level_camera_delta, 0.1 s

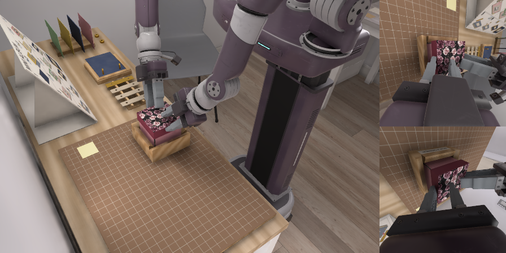R -84 617 733, 12 75 -65, 63 -56 -53, 33. L -38 617 662, -58 77 27, -31 -52 80, 33. Base. Camera 743, 2 69 72, 100 -3 0

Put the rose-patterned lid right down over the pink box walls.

R502504498499499499499 L498504502501501500499 B500500500
